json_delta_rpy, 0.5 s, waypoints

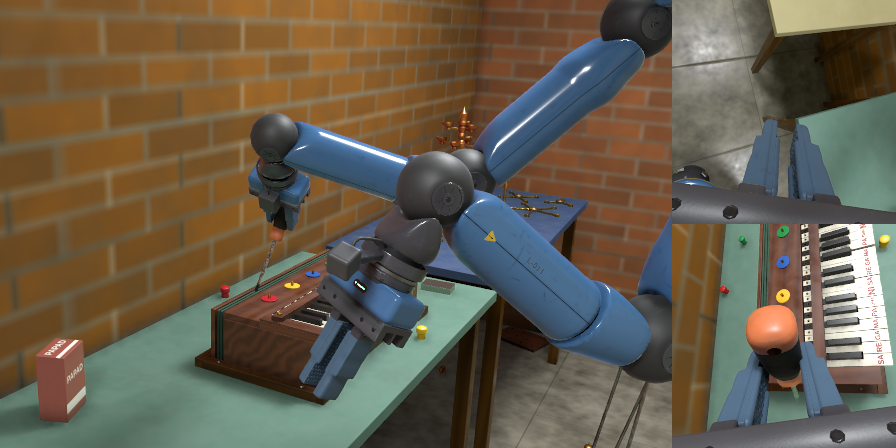R 641 -310 325, -5 -65 -75, -90 35 -25, 31. L 576 305 322, 46 8 -88, 58 -78 23, 15. Base. Camera 598 987 677, -4 -96 -27, -100 3 4

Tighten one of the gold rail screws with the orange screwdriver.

{"right": {"position": {"x": 0.6, "y": -0.5, "z": -2.3}, "rotation": {"roll": 12.1, "pitch": -10.3, "yaw": -15.9}, "grip": 0.00}, "left": {"position": {"x": -0.1, "y": -0.2, "z": 0.1}}, "base": {"forward": 0.0, "left": 0.1, "turn_left": 0.0}}
